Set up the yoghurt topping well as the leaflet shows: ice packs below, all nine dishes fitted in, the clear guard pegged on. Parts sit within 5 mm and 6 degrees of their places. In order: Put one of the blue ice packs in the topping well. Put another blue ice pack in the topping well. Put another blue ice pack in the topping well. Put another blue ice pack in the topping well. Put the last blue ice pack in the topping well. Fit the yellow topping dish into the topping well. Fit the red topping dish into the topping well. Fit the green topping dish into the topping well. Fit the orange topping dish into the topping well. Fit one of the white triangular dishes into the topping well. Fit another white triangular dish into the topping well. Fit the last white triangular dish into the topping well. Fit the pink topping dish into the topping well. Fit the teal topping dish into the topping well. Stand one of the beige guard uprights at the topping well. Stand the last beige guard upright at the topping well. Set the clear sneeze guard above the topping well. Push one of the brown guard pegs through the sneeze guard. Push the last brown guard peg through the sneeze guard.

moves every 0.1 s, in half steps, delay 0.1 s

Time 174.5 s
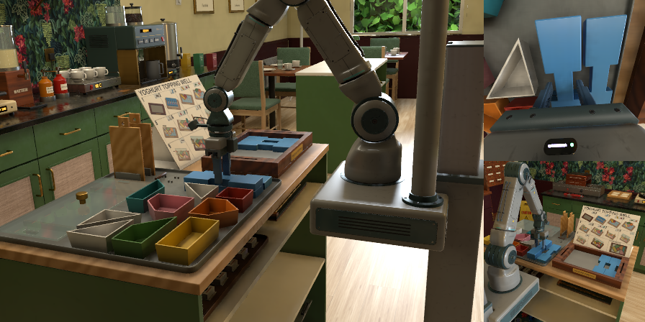C516 R481610594499600500538500592047e533482581

hold
hold
R500500500500500500476
hold
hold
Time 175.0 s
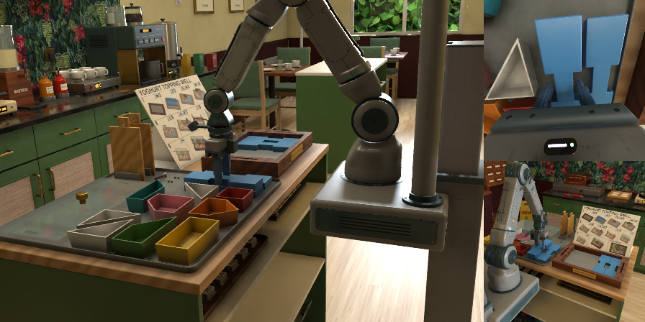C516 R481610594499600500538500592033e533482581

hold
R501496502
R503480505
R507462517
R516462548
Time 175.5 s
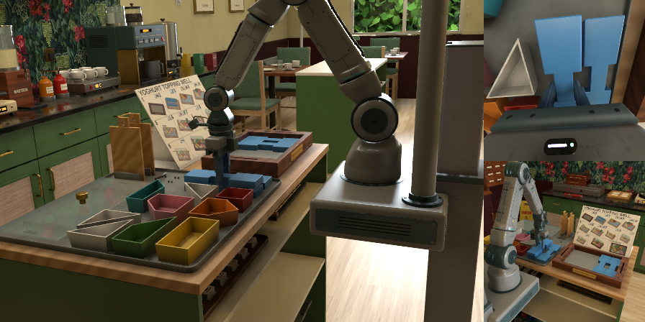C516 R482606596499600500538500592034e536480581

R527472578
R532482596
R535488601
R537490600500500500500
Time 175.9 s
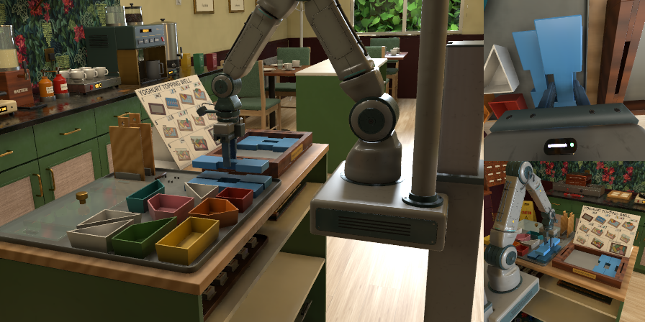C516 R489602615499600500538500593034e542479588

R536492599
R536492599
R537492600
R535492601
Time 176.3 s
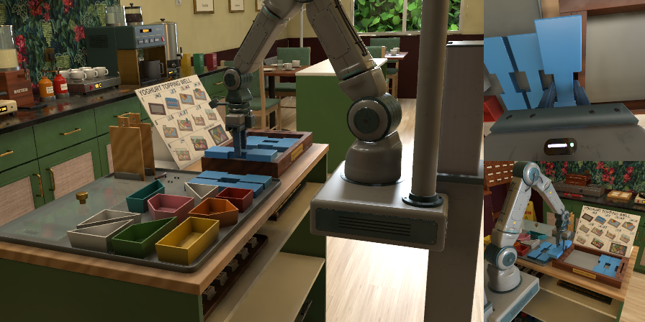C516 R497600637499600500538500593034e544480597

R535492601
R536492599
R536490599
R536492599e502520542
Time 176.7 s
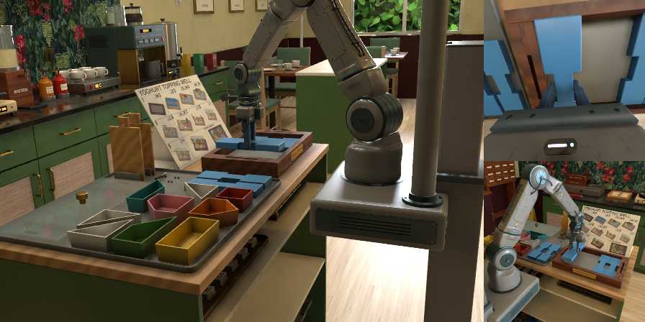C516 R505598658500600500538500593034e546483607

R534492600
R531494590
R529496577
R520506551
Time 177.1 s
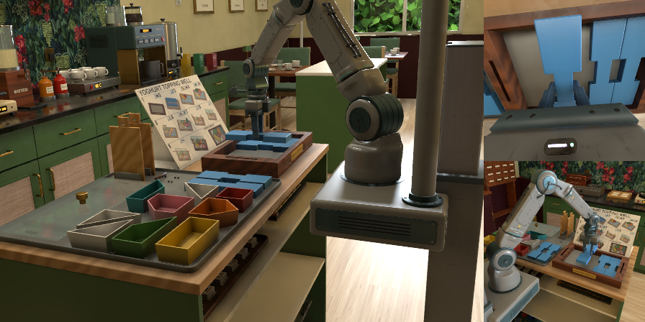C516 R512597678500600500538500593034e547488616

R509516525
R501512506
hold
R500498500
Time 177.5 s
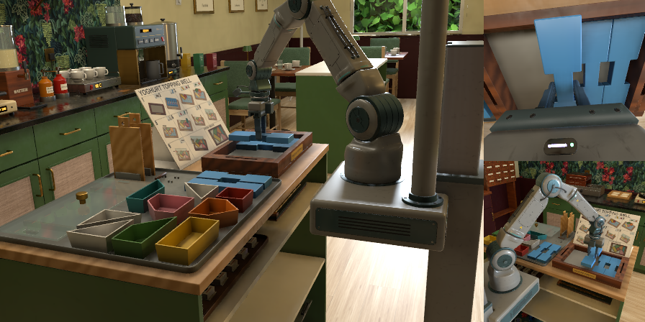C516 R513600681500600500538500593034e547490619

hold
R500500500
R499508498
R499520498
